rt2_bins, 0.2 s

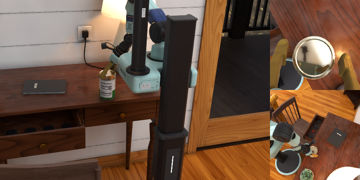R 356 147 266, 34 39 -86, 75 -66 0, 100. Camera -1291 583 991, 85 -30 -43, -31 -95 5

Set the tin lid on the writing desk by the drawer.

0 128 128 128 128 128 128 48
